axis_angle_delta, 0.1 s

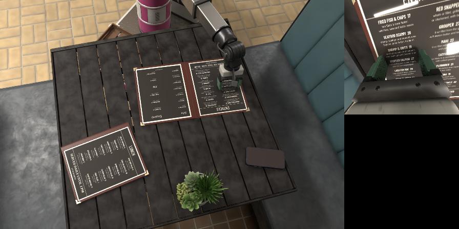R 381 714 20, 24 21 -95, 66 -75 0, 75. Camera 1079 806 1144, -35 -19 -92, -53 85 3

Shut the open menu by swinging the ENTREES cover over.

position: -2.7 2.7 -0.2; rotation: -0.12 -0.89 0.43 0.1; gripper: 7.5
